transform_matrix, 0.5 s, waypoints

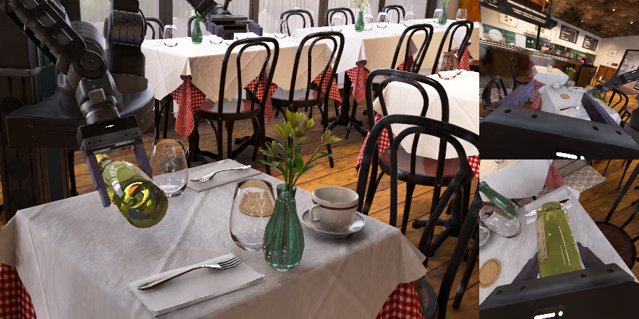R 272 -584 837, 42 -47 -78, -82 -56 -10, 77. L 417 108 1060, 37 -92 -7, -93 -37 -1, 110. Camera 550 -1591 1261, -7 94 -32, 100 8 3
right matrix: 0.384 -0.824 0.417 0.272 -0.682 -0.558 -0.473 -0.584 0.622 -0.103 -0.776 0.837; gripper: 0.077
left matrix: 0.019 -0.927 0.374 0.417 -0.069 -0.375 -0.925 0.108 0.997 -0.008 -0.071 1.060; gripper: 0.110

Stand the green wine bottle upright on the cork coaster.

right matrix: -0.074 -0.902 0.426 0.300 -0.921 -0.102 -0.376 -0.554 0.382 -0.421 -0.823 0.883; gripper: 0.064
left matrix: 0.019 -0.927 0.374 0.416 -0.068 -0.375 -0.925 0.109 0.998 -0.008 -0.070 1.060
